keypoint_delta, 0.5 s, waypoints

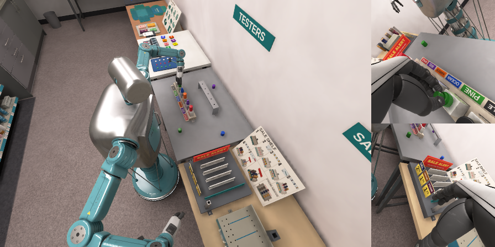R -73 927 54, 0 100 0, 54 0 84, 96, tips 15 -12 123, 24 105 124, 4 106 125. L -69 995 1095, 0 100 0, -5 0 100, 6, tips 17 -37 123, 24 -58 125, 6 -56 124. Base. Camera 1114, -2 83 56, 100 2 0

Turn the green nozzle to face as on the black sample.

R500500500500500500500500500t500500500i499500500m500500500 L500501500499500505500500496t500502500i500498500m500499500 B500500500
